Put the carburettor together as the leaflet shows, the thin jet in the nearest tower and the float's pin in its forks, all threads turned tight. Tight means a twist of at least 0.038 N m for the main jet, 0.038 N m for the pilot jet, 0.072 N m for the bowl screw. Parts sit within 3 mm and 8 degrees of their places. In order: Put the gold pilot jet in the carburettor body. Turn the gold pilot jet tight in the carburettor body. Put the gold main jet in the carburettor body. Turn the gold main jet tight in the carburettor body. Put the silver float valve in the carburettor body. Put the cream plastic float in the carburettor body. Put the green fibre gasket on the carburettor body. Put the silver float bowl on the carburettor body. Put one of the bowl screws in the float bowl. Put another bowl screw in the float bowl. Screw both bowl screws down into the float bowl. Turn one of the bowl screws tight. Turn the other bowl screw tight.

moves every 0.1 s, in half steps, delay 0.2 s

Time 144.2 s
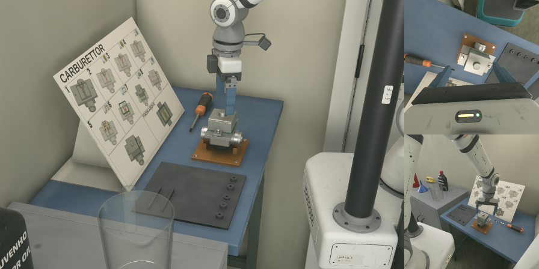C530 R514650539500600500513500401100e577532503

R496530490500524500500
R496540490500524500500
R499540493499516502500
R499532497
R500518500500502500500
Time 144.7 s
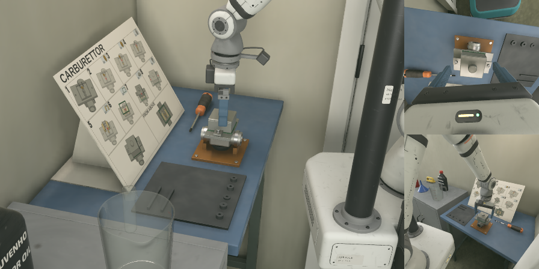C530 R513658537500600500491500400100e572534504

hold
hold
hold
hold
hold
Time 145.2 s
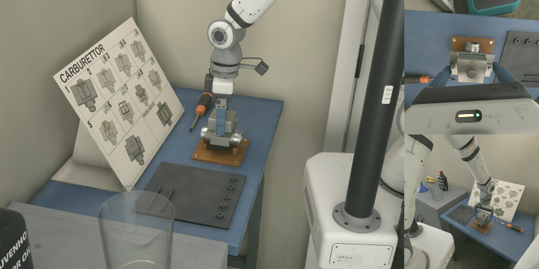C530 R513661537500600500490500401100e571535505

hold
R502500501500500500486
R502500501500502500500
R500500500500516500500
R500500500500532500500
R500500500500542500500
R500498500500542500500
R500498500500528500500
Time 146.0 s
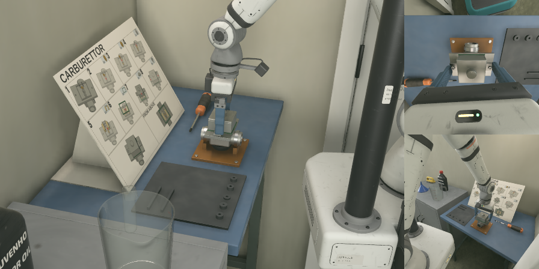C530 R513661536500600500476500403096e571535505

R500498500500512500510
R500498500500504500505
R500498500500496500500
R500500500500466500500
R500500500500442500500
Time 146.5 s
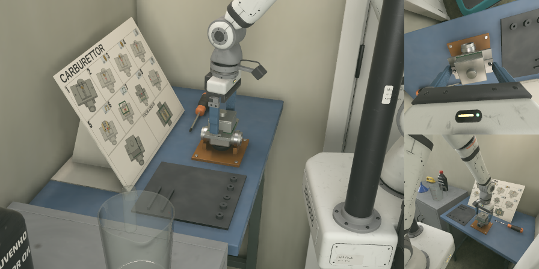C530 R513661536500600500462500408103e571535505

R500500500500454500500
R500500500500482500486
R500500500500496500500
R500500500500502500500
R500500500500516500500
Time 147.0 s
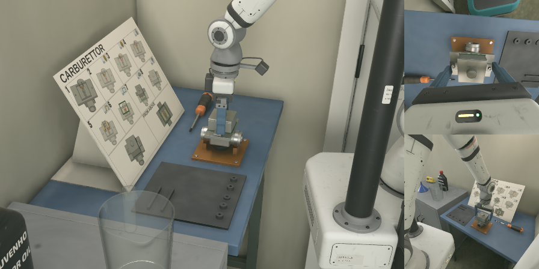C530 R513661536500600500490500401095e571535505

R500500500500534500500
R500500500500544500500
R502500501500544500500
R500500500500528500500
R500500500500512500510
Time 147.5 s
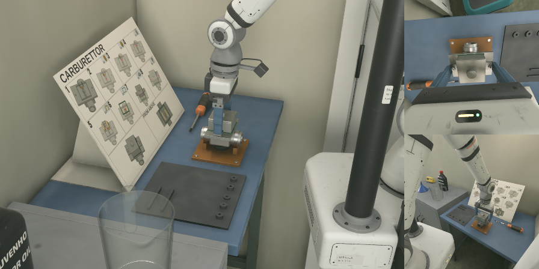C530 R513661537500600500466500406096e571535505

R500500500500504500505
R500500500500496500500
R500500500500466500500
R500498500500440500500
R500498500500454500500
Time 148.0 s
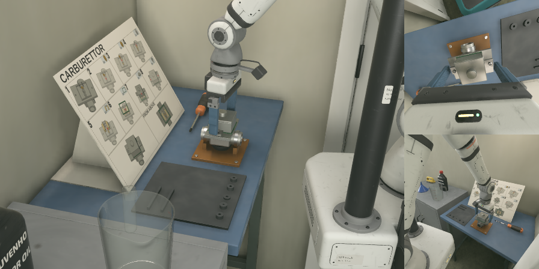C530 R514661536500600500464500407101e571535505

R500500500500482500486
hold
R500500500500502500500
R500500500500518500500
R500500500500534500500
